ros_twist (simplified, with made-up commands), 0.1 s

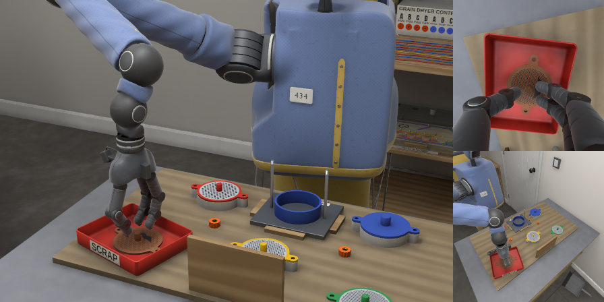R 737 -360 68, 1 0 -100, -88 48 -1, 27, tips 0 -25 176, 15 23 178, -15 26 178. Base. Camera 2094 103 874, -90 -17 -41, -18 98 -1

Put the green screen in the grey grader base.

twist: {linear: {x: 0.053, y: 0.192, z: 0.102}, angular: {x: 0.00, y: 0.00, z: 0.00}}
gripper: {position: 0.026}
thumb: {thumb_x: 0.000, thumb_y: 0.000, thumb_z: 0.000}
index: {index_x: 0.000, index_y: 0.000, index_z: 0.000}
middle: {middle_x: 0.000, middle_y: 0.000, middle_z: 0.000}
cmd_vel: {linear: {x: 0.001, y: 0.001}, angular: {z: 0.01}}
